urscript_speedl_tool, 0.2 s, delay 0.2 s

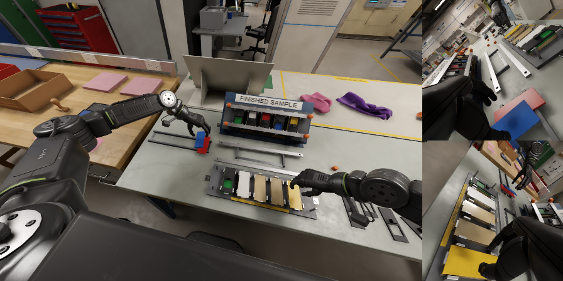R 296 484 163, 0 100 2, -80 -1 60, 14, tips 13 21 104, 13 58 105, 5 37 62, -9 33 56, -18 33 49. L -50 487 416, 15 99 -5, -98 15 10, 49, tips 13 -9 104, 20 -70 105, 5 -70 105, -8 -34 55, -18 -33 50. Base. Camera 1425, 0 79 62, 100 0 0

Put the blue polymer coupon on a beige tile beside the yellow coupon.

speedl(in_tool([0.000, 0.000, 0.000, 0.00, 0.00, 0.00]), a=5) # right
rq_move(213) # right
set_thumb([0.000, 0.000, 0.000]) # right
set_index([0.000, 0.000, 0.000]) # right
set_middle([0.000, 0.000, 0.000]) # right
set_ring([0.000, 0.000, 0.000]) # right
set_little([0.000, 0.000, 0.000]) # right
speedl(in_tool([0.004, 0.002, 0.033, -0.05, -0.03, 0.00]), a=5) # left
rq_move(99) # left
set_thumb([0.000, 0.000, 0.000]) # left
set_index([0.000, 0.000, 0.000]) # left
set_middle([0.000, 0.000, 0.000]) # left
set_ring([0.000, 0.000, 0.000]) # left
set_little([0.000, 0.000, 0.000]) # left
set_base([0.000, 0.000, 0.00])
